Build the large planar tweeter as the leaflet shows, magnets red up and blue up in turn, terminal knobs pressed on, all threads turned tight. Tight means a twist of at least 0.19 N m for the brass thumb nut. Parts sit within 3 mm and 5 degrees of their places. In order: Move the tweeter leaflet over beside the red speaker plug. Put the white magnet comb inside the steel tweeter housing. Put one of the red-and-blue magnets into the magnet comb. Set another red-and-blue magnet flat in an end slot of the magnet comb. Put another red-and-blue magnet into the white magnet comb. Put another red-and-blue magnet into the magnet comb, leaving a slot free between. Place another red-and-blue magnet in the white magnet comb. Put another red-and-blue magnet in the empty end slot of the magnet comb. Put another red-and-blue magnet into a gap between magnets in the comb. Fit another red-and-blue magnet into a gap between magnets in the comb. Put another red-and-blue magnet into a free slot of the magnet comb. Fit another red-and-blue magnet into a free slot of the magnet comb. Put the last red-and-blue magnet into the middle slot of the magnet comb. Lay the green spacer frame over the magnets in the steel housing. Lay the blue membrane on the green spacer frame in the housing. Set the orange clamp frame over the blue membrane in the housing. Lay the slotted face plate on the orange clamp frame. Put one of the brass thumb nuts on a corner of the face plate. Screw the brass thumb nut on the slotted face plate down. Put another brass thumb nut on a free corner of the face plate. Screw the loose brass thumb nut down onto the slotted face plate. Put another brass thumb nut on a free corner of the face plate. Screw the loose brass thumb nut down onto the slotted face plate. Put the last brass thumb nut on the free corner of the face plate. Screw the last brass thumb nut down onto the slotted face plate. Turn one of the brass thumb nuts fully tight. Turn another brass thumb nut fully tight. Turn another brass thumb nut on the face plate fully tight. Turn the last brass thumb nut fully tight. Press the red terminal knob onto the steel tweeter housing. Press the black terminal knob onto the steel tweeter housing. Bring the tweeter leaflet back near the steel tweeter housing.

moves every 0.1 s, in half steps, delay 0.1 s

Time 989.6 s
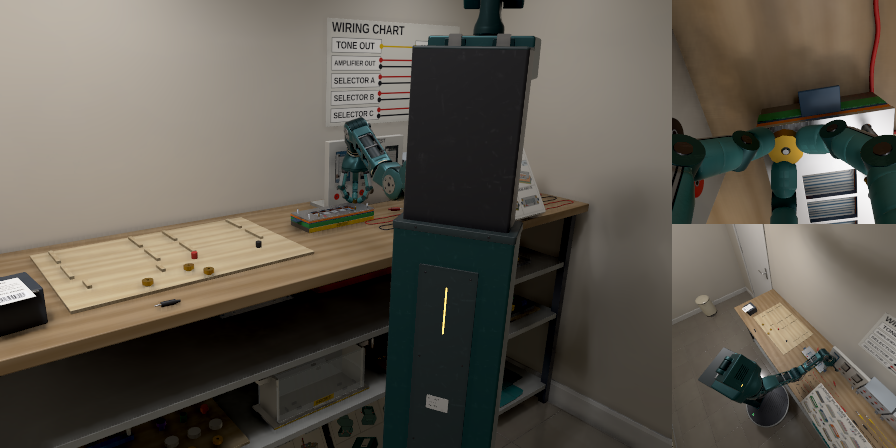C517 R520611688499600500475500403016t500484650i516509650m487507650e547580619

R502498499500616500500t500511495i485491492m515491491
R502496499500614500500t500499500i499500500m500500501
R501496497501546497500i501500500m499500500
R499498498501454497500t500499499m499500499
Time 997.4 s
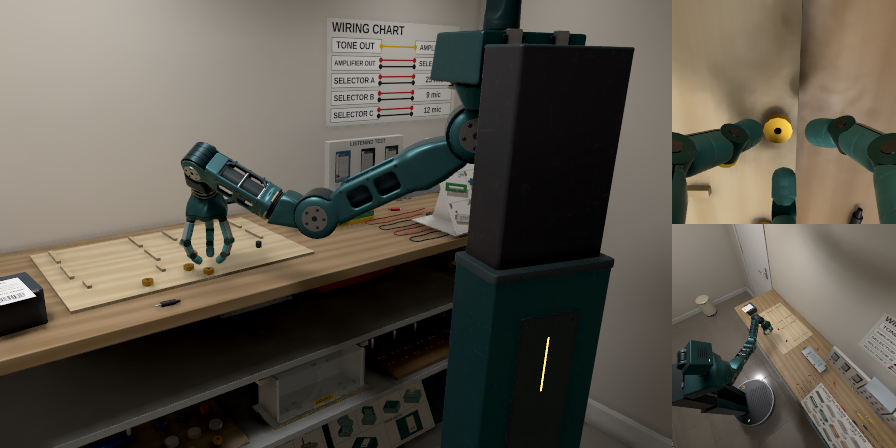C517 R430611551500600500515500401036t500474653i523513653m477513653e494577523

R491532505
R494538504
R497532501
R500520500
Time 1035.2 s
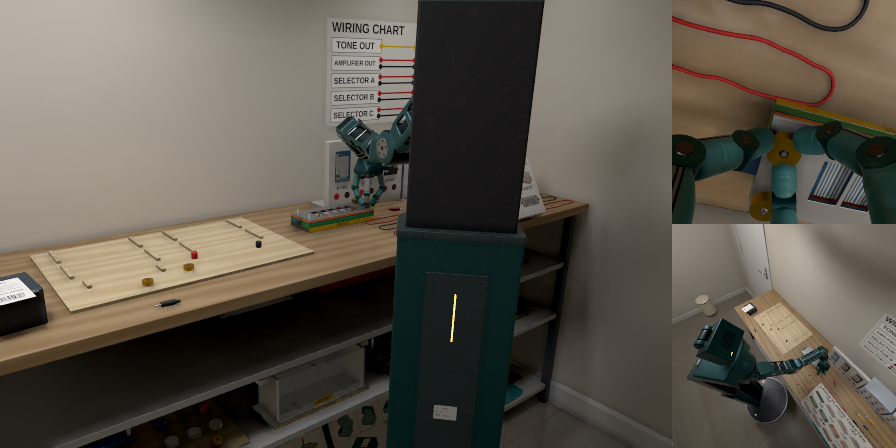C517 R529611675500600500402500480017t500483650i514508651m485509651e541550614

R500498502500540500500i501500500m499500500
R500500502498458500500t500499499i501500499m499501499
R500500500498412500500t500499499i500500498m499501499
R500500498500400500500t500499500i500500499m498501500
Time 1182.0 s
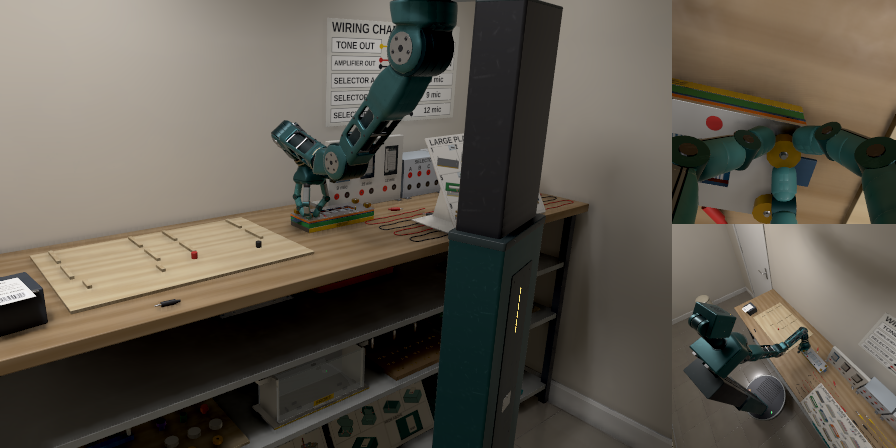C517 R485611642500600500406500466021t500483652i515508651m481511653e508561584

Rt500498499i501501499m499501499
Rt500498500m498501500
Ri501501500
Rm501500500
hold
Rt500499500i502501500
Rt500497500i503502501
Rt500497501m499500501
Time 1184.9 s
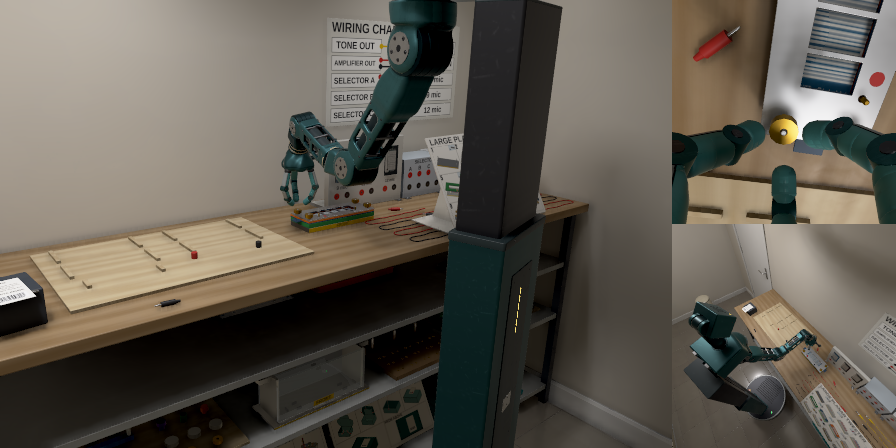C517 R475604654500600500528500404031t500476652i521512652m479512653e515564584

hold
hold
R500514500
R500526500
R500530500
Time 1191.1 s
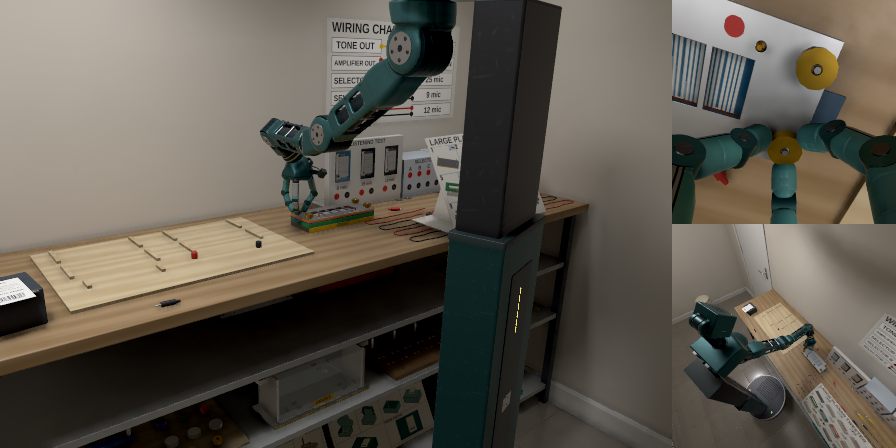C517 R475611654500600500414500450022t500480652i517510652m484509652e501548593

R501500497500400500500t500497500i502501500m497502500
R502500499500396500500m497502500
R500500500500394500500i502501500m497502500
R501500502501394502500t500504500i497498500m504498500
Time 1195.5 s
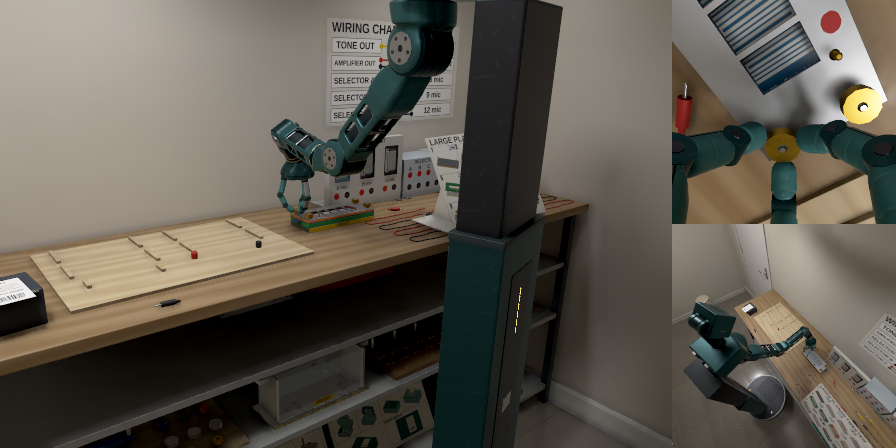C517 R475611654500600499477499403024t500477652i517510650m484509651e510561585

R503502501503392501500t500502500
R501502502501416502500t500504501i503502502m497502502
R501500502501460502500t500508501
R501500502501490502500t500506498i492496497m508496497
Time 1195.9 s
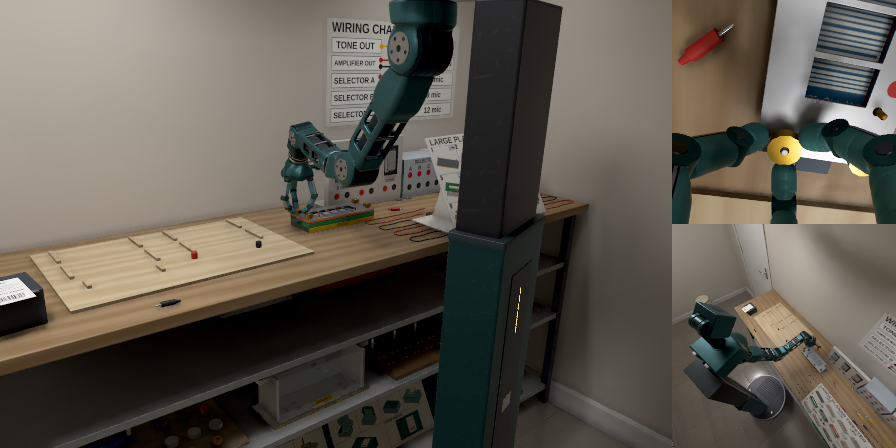C517 R475611654500600500532500405025t500480652i519511652m483510652e515565583

Rt500516491i476486486m524486486
Rt500525483i465480474m535480473
R502500499t500528481i465480471m536479469
Rt500522487i470483478m530483478
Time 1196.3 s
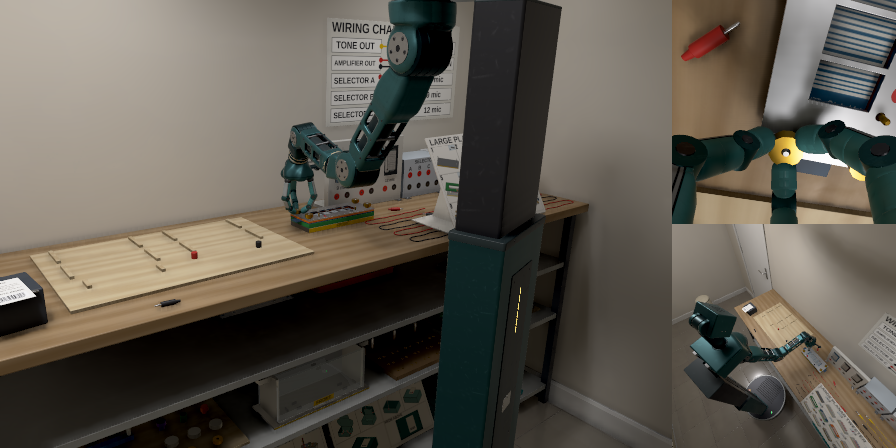C517 R475611654500600500534500406017t500484650i516509651m486508651e516565583

Rt500519489i473484481m527484481
Rt500521487i469482477m530483477
Rt500524484i466480473m533481473
Rt500526483i465479471m534480471
R502498499500516500500
R502498499500544500500i465479471m534480471
R502498499500564500500i465479471
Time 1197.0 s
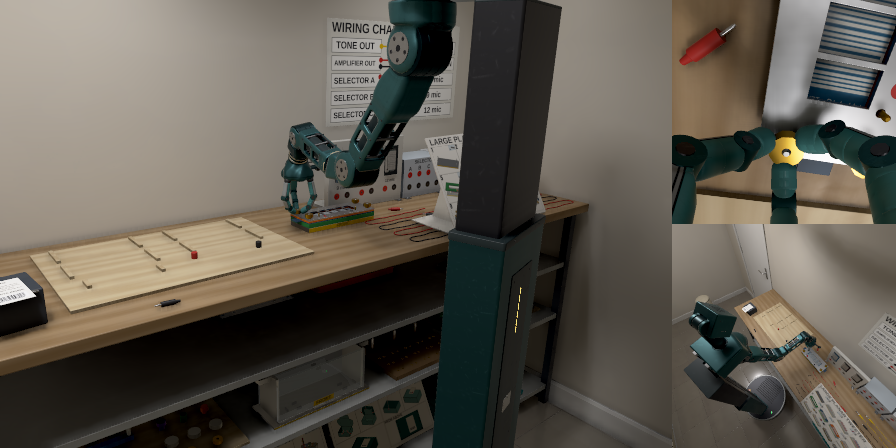C517 R475611654500600500520500402017t500484650i515509650m486508651e515565583

R501498497500570500500
R498498497500572500500t500524484i468480472m537478469
R494500499502574499500i469481473m538478468
R494500502502574499500
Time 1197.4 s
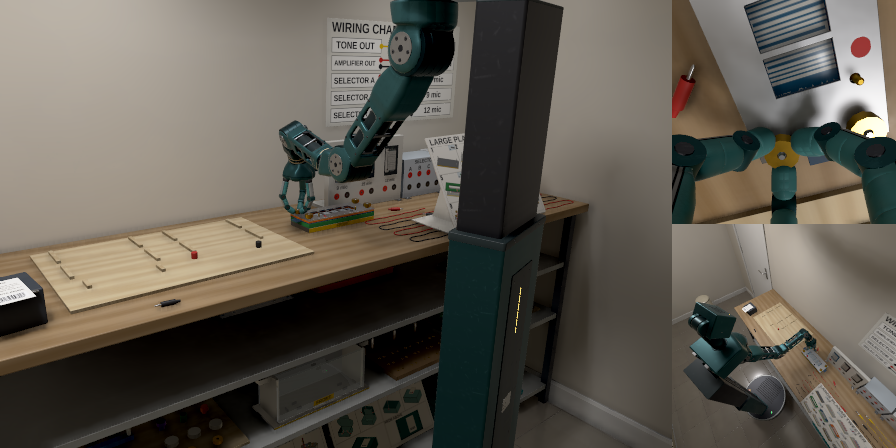C517 R475611653499600500469499405016t500481651i512507649m486508651e509561585

R499500506501574497500t500528483i470482475m534479470
R503500508499574498500i470482475m532480472
R504500507500576500500i470481474m531480472
R503500498500576500500t500528483i466478471m531480472
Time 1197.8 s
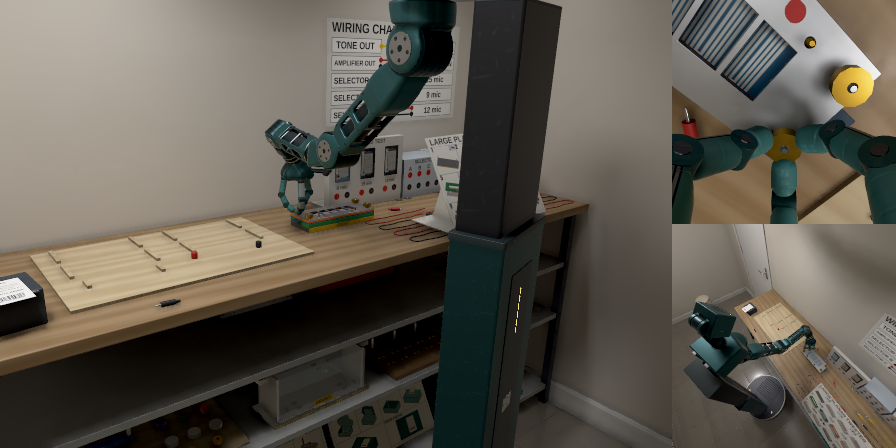C517 R475611655500600500425500434017t500484650i516509651m487508650e503552591

R501500497500574500500t500526484i465478470m532479471
R498500501499558498500i467479472m535478470
R504502502499530498500i469480473m533479471
Ri470480475m531479472
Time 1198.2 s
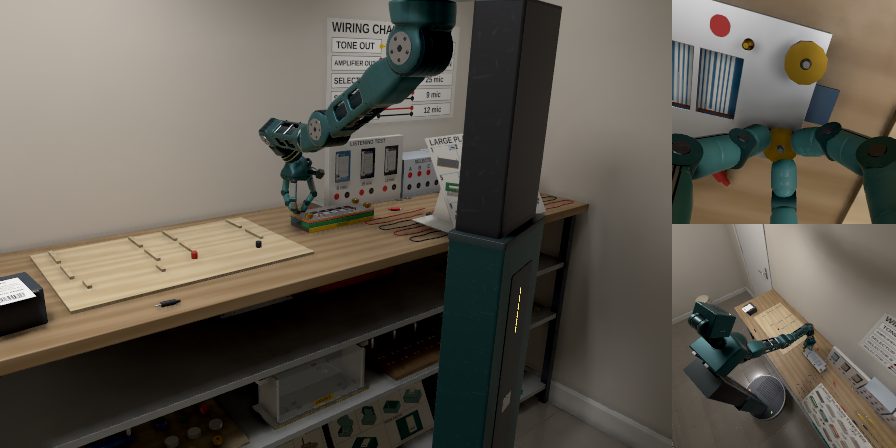C517 R474610654500600500406500467014t500480651i513507649m490506649e498542597

Rt500531481i471480476m527481477
Rt500521487i471483476m528484476
R501500502500500500500t500523486i470483475m529483475
Rt500523485i469482474m529483474
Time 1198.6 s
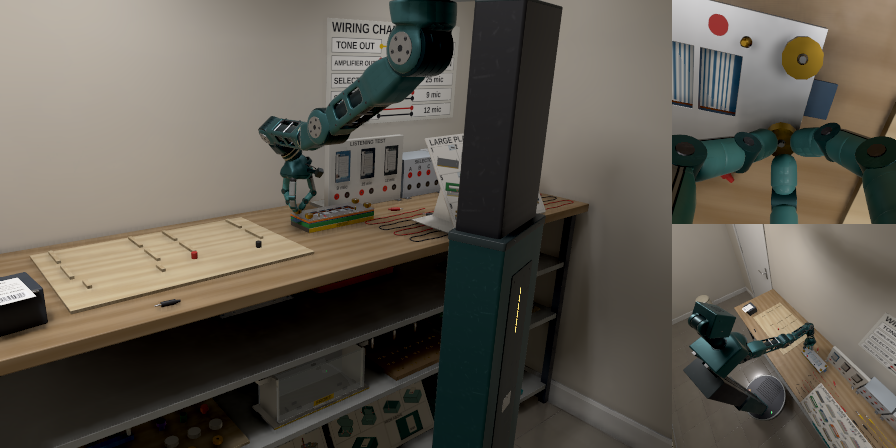C517 R474610654499600501406500467010t500486649i512507649m490506649e498542597

Rt500524485i468482473m530483473
hold
R500500500
hold
hold
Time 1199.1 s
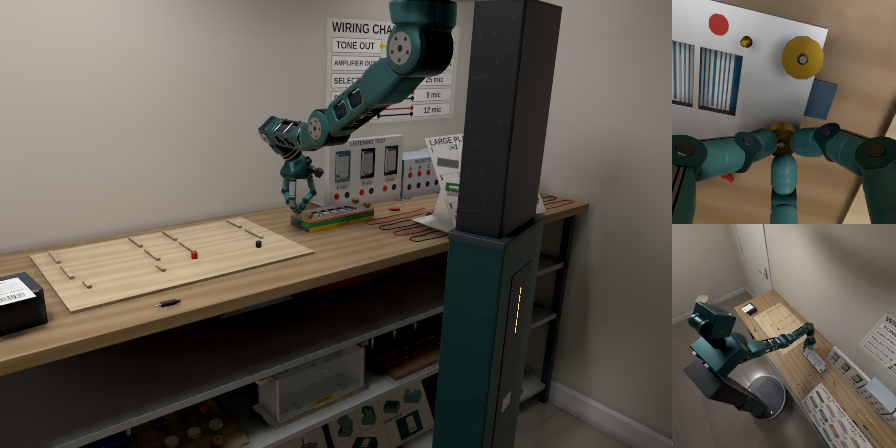C517 R474610654499600501406500467010t500485649i512507650m490506649e498542597

hold
Ri469482474
Rt500516491i478487484m520488484
Rt500501499i495497497m502499497
Rt500491503i508504503m490506503
Rt500489503i510505503m488507503
Rt500488504i511506504m488507504
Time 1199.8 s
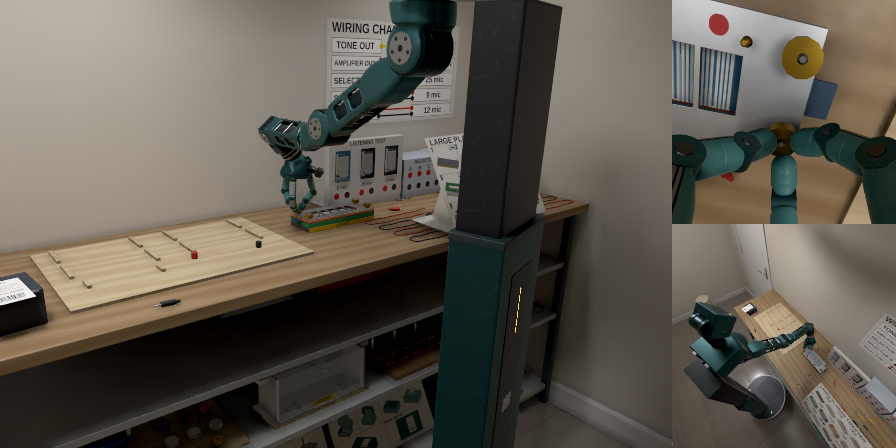C517 R474609654499600501406500467017t500482650i515508650m486508650e498542597

Ri505503501m495503501
R500500500t500499500i501501500
R502500499499492498500t500502500
R504504499499456498500
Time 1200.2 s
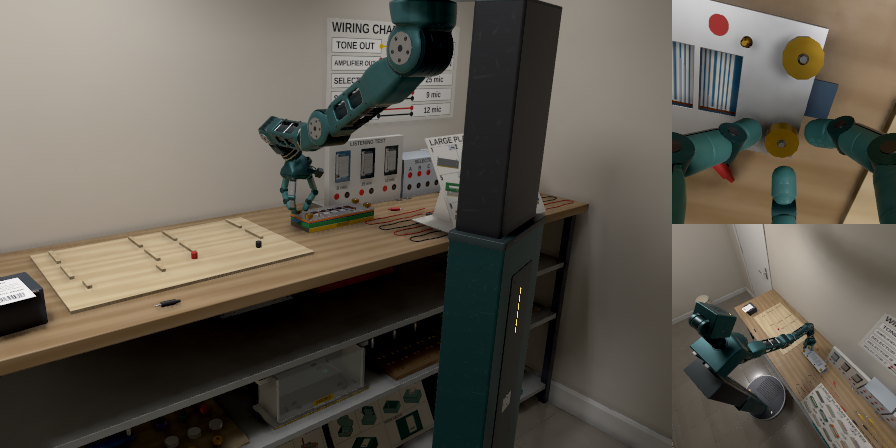C517 R474610654499600501406500467034t500474653i522513653m479512652e499543596

R506508498499420498500
R505508497500402500500
R502502499500396500500
R502500499500396500500
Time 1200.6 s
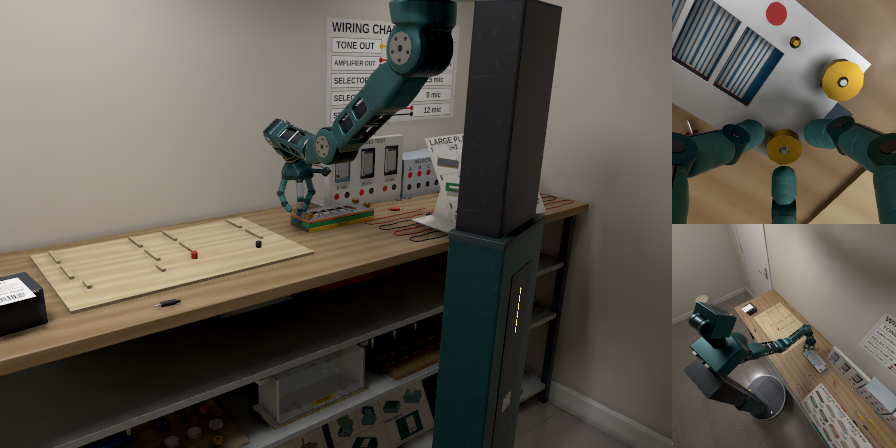C517 R475611654500600500441500419033t500475653i522513652m479512652e506557587

R503500501500396500500
R503502501500396500500
R501502502501404502500t500504500i498499500m502499501
R501502502501440502500t500506500i493496500m507496501
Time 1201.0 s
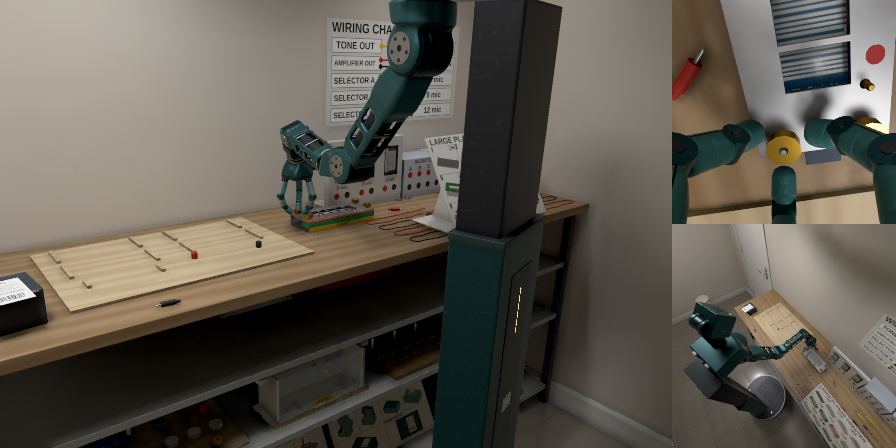C517 R475611654501600500515499401033t500475653i522513652m479512652e515565583

R501502502501478502500t500506500i491495500m509495500
Rt500506500i495497500m506497500
Rt500501499i499499499m503498498
R502502499t500512493i484491490m518490489
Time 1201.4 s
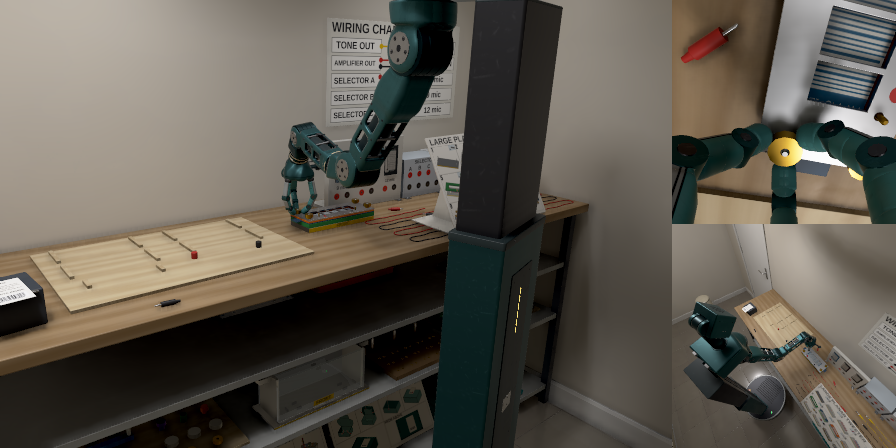C517 R475611654500600500532501405021t500482653i516510653m483510654e516565583

Rt500523486i471483479m530482478
Rt500530481i464479470m537478468
Rt500530481i463479469m538478468
Rm537479468
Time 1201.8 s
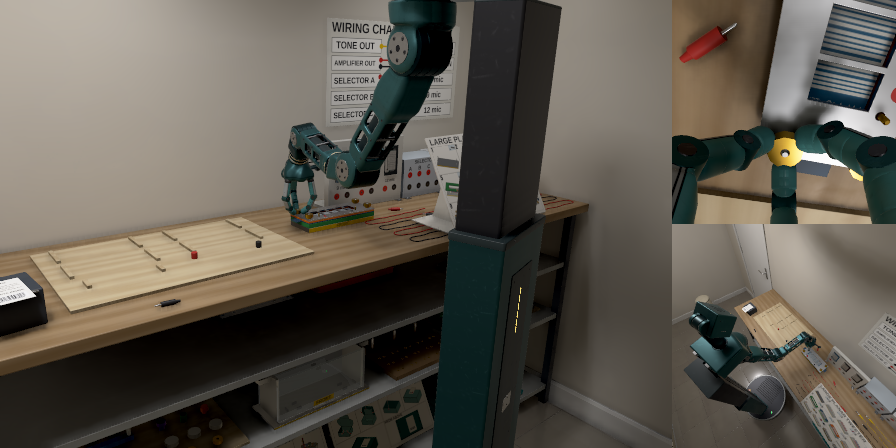C517 R475611654500600500532500405016t500484651i515509651m486508652e516565582

Ri463479468m537479468
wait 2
R502498499499528498500
R502498499499558498500
R503498498500570500500
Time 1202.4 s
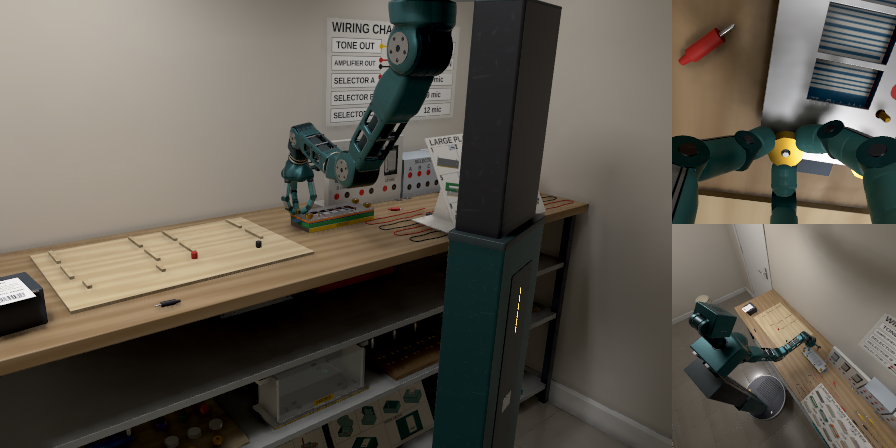C517 R475611654500600500518500402016t500485651i516509651m486508652e514564583

R503498498500572500500
R502498496500572500500
R502498496502572499500
R498500497501572497500
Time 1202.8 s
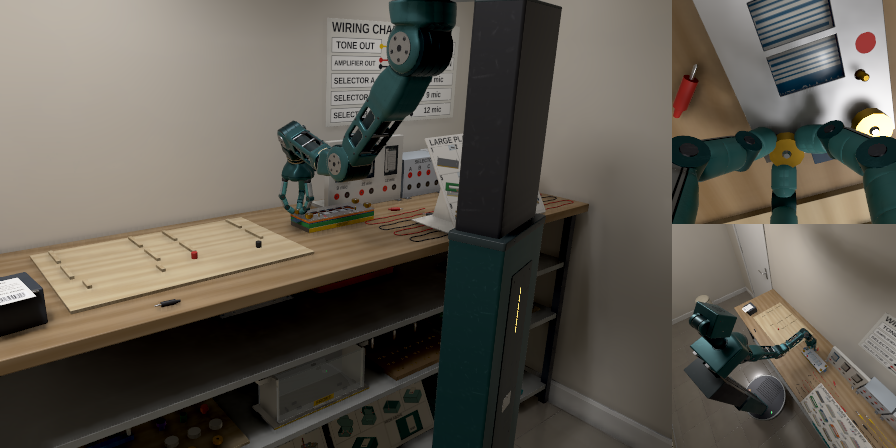C517 R476611654499600500468500405016t500485651i514508651m484509652e509560585

R496500501499574498500i466480470m540478466
R496500501500574500500
R497500502501574497500
R502500503499574498500t500532479i466481471m537480468
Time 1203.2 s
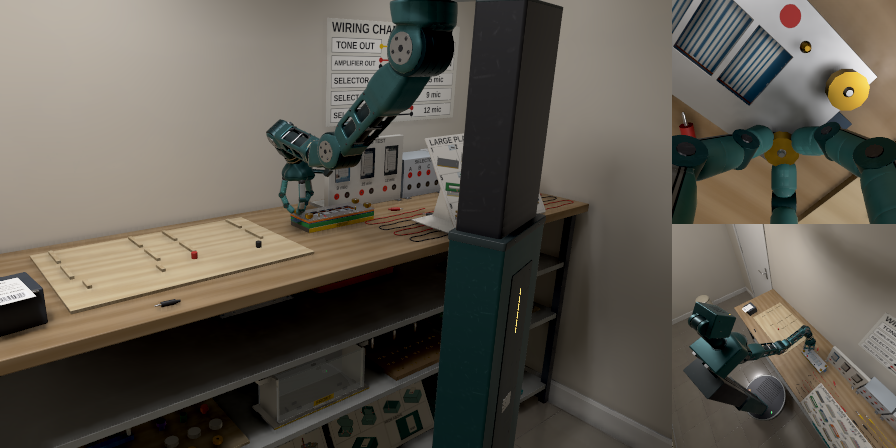C517 R475611654499600500425500434017t500482652i513508651m486508652e502551592

R502500499497568499500
R501500494499544498500t500529481i462478468m535481470
R498500494
Rt500527482i462478467m538479468
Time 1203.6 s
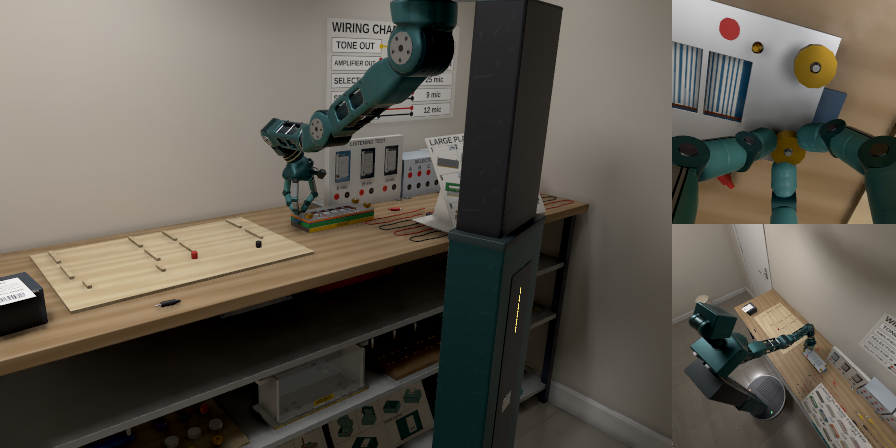C517 R476611654500600500406500466016t500486650i515509651m485509652e499542597

R496500501500504500500
Ri464479469m539479468
Rm539479468
R498500501500500500500m539479468
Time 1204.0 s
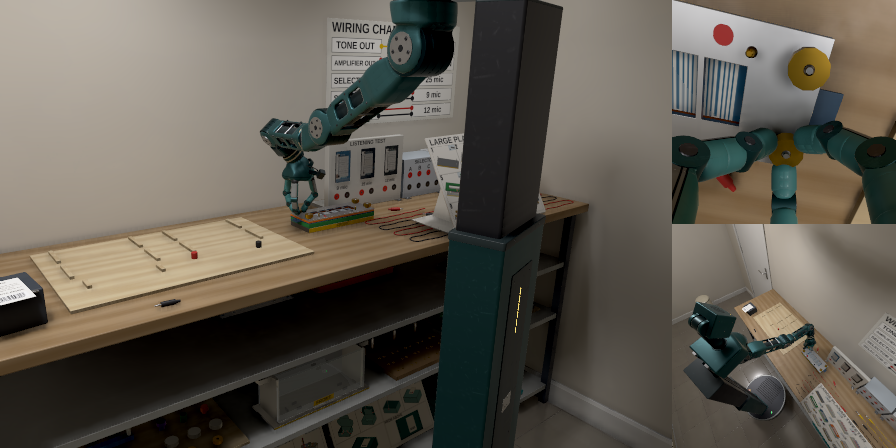C517 R476611654500600500406500467016t500486650i515508651m484509652e499542597

Rm539479468
Ri463480468m539479467
Ri463480468m539479467
Rt500523486i467482474m535482474
Rt500510495i485492492m516491492
Rt500499500i500500501m500500501
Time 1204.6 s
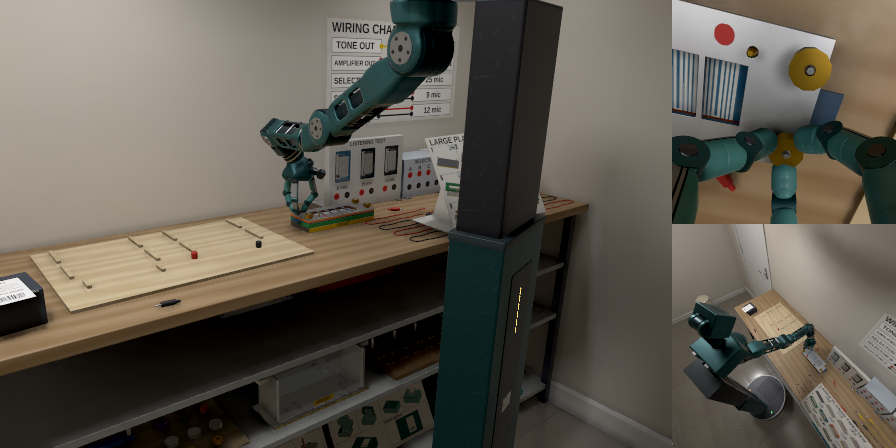C517 R476611654500600500406500466018t500485651i515509652m484509652e499542597

Rt500499500i501500500m499500500
Rt500499500i501500500
Rt500499499i501501499m499501499
Rt500497500i502501499m497501500
Ri502501499m497502500
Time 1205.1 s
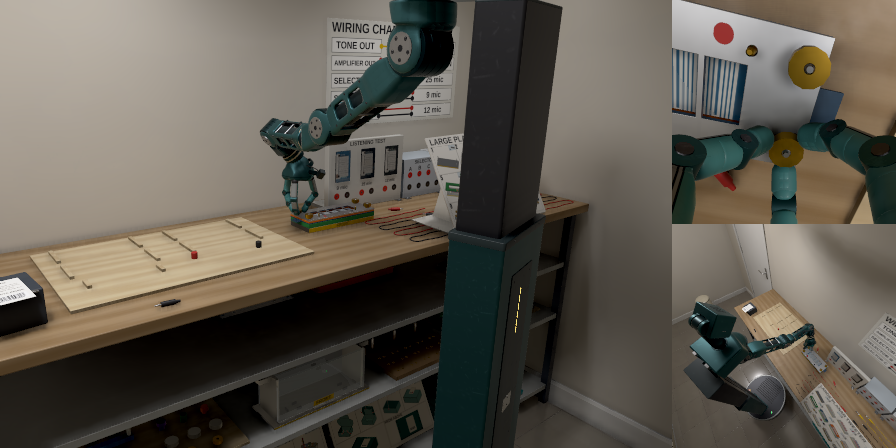C517 R476611654500600500406500467023t500482651i518510652m482510652e499542597

Rt500498500
Rt500500499
R500500500500498500500
R500500500500470500500t500501500m501500500
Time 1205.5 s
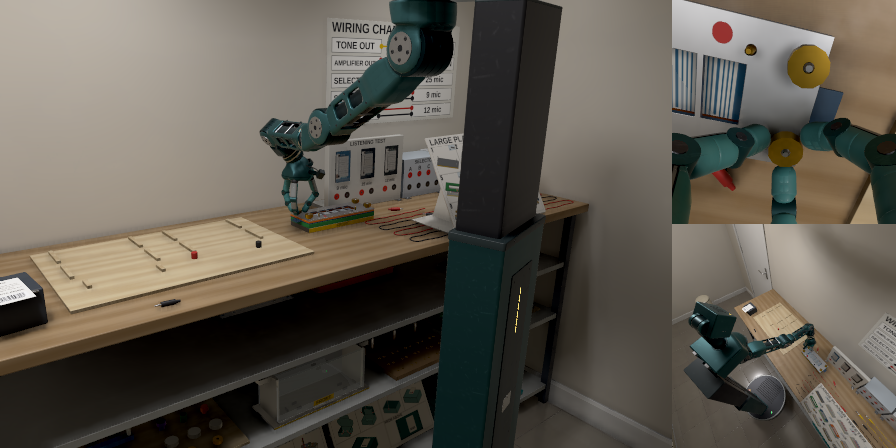C517 R475611654500600500406500467027t500480650i519511651m480512652e499542597

R499498498500434500500t500498501m499500500
R499500498500414500500i501500501
R499500498501408502500t500498501
R502500499501408502500t500498501
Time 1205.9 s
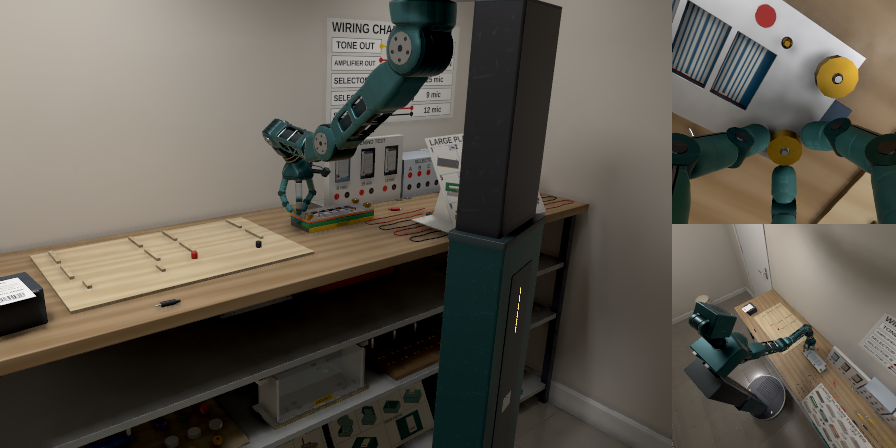C517 R475611654500600499433500426029t500479651i520511652m479512652e505556588

R502502499500410500500t500498501i499500500m501499500
R501502502502438499500t500502501i496498500m506496500
Rt500503501m509495500
R500502500500496500500t500504500i496498500m504498500
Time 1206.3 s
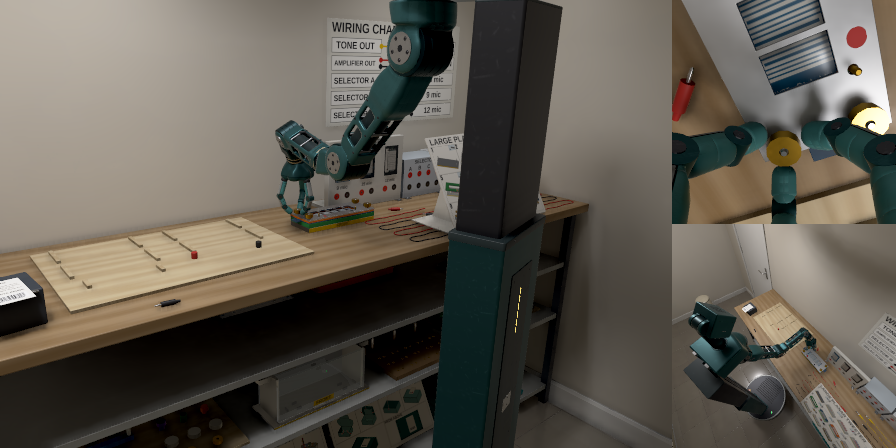C517 R475611654500600500480500402025t500479652i518511652m482510653e510562584

Rt500505500i496498500m500500499
R502500499t500505500i500500499m499500499
Rt500509496i488493494m514492493
Rt500519489i475486484m527484483
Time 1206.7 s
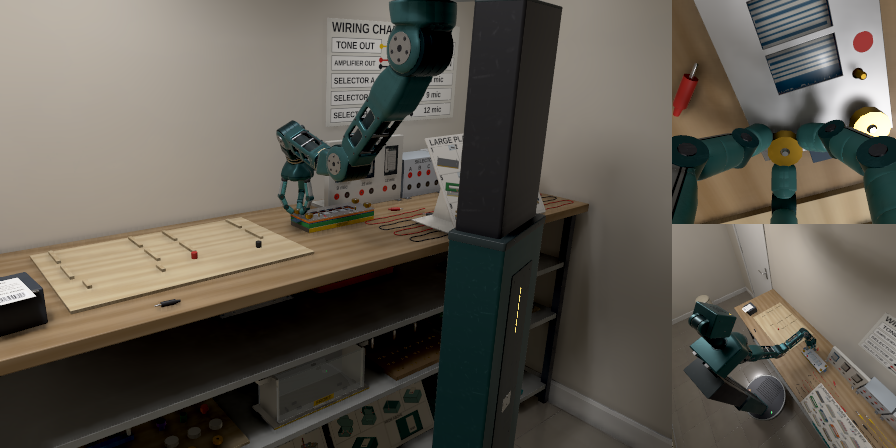C517 R475611654500600500481500402021t500482653i517510652m483510652e511562584

Rt500524484i469483477m533481476
Ri469483477
Rt500526483i466481473m534480473
Rt500528481i463479469m537479469
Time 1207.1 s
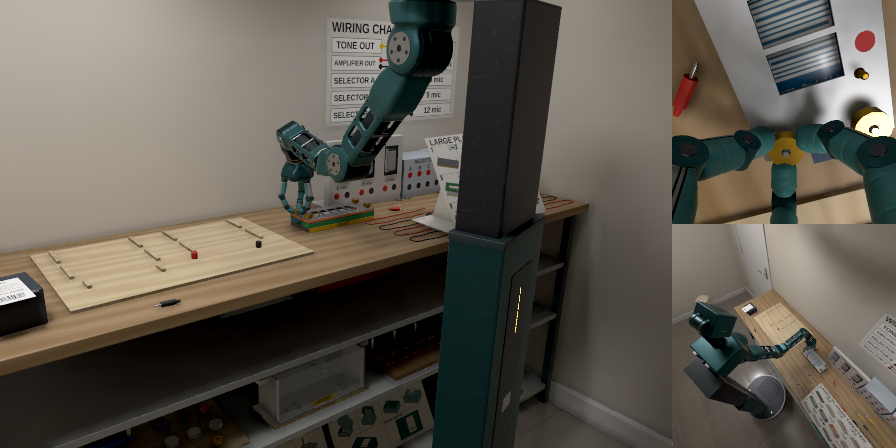C517 R475611654500600500481500402016t500484651i516509652m486508651e510562584

Rt500529481i463479468m537479468
R502498499500502500500
R502498496500524500500t500528481
R502498496500552500500
R501500497500568500500
R499498498500572500500i464480470
